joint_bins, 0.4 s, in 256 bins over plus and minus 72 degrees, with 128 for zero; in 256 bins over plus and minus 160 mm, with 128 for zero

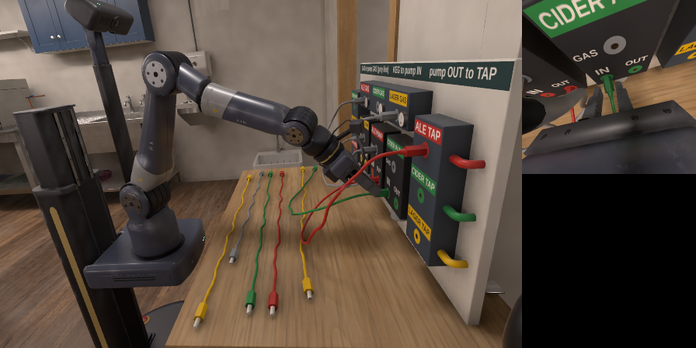R joints 15 31 78 22 28 -28, 675 -121 120, 71 -1 -70, -2 -100 -1, 26. Torso joints 352. Base. Camera 490 -758 404, -10 94 -34, 99 7 -10

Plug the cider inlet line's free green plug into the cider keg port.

137 109 153 154 133 90 71 128 128 128 128
